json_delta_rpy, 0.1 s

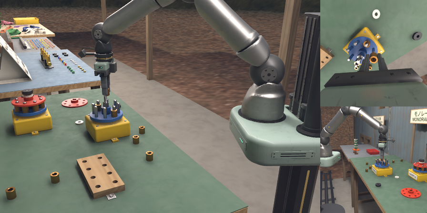R 617 -150 161, 0 0 -100, -15 -99 0, 23. Base. Camera 434 1013 527, -3 -94 -35, -100 3 0

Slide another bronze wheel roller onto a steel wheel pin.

{"arm": {"position": {"x": 0.5, "y": 0.6, "z": -1.3}, "grip": 0.00}}
